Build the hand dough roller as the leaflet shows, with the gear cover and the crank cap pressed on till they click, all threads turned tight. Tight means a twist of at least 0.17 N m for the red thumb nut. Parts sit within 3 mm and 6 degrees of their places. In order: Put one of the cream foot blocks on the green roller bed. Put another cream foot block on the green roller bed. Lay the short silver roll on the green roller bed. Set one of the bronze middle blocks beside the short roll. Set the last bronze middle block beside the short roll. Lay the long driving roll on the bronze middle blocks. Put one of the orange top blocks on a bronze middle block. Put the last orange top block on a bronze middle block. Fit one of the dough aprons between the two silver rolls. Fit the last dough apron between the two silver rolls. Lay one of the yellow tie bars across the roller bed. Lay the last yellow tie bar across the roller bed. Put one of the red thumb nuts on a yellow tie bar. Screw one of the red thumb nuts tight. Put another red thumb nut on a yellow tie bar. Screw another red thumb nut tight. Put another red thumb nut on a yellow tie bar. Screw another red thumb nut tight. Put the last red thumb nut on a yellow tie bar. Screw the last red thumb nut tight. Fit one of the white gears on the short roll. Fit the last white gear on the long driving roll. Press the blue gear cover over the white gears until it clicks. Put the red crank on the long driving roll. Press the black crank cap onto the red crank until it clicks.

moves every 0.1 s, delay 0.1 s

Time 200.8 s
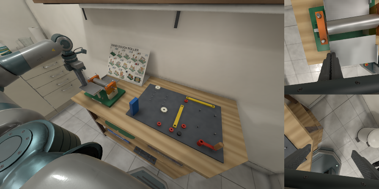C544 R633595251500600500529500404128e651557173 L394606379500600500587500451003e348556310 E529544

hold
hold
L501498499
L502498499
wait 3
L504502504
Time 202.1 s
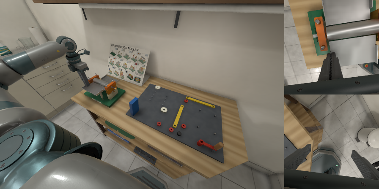C544 R633595251500600500529500404128e651557173 L397609382500600500587500451003e349555312 E529544

L500509498
L500509499
L500508499
L500508499
hold
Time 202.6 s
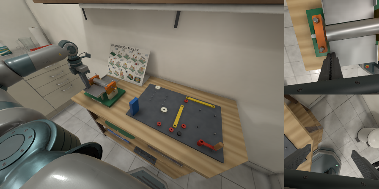C544 R633595251500600500529500404128e651557173 L396614382500600500587500451003e349555312 E529544

hold
hold
L500499499500500500540
hold
hold
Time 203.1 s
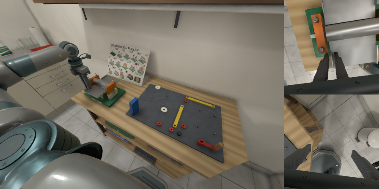C544 R633595251500600500529500404128e651557173 L396615382500600500587500451033e349556312 E529544

hold
L500498499
L500489499
L501476499
L507459497
L515449494
